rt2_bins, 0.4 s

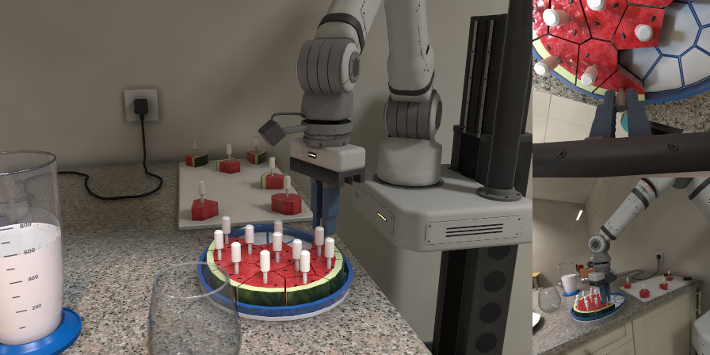R 391 405 65, 0 0 -100, 39 -92 0, 11. Camera 581 1024 323, -16 -95 -28, -99 17 -1

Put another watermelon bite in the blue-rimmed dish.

0 128 129 128 128 128 128 205
